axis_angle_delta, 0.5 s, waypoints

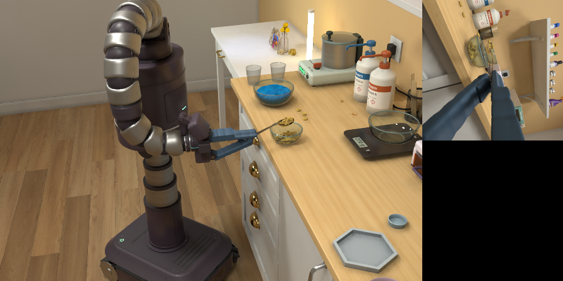R 545 -136 60, 77 64 2, 5 -8 100, 3. Camera 1255 -1300 831, -52 69 -50, 82 57 -5

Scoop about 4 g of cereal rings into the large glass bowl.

position: 0.0 -0.1 -0.2; rotation: 0.57 -0.47 0.67 0.1; gripper: 0.0
